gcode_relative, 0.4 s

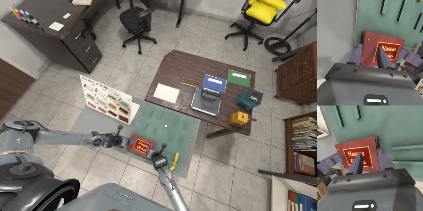R 211 79 51, 25 42 -88, -1 -90 -43, 44. L 214 236 51, 24 -43 -87, -1 -90 43, 45. Base. Camera 212 20 979, 34 13 -93, 35 -94 0

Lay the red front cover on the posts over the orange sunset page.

T1 G91 G1 X-0.6 Y-0.1 Z-1.7 A0.0 B0.0 C0.0 S43.8
T2 G91 G1 X-0.4 Y-0.5 Z-1.4 A0.0 B0.0 C0.0 S43.9
